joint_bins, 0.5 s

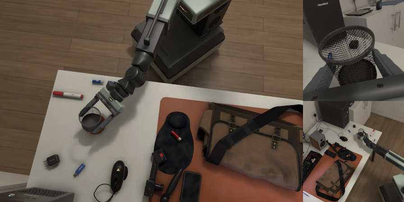R joints -32 121 118 31 62, 839 365 835, 97 8 -24, 10 -99 5, 79. Torso joints 398. Camera 737 644 1706, -16 -22 -96, -80 61 0

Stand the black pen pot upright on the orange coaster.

131 136 176 140 94 161 128
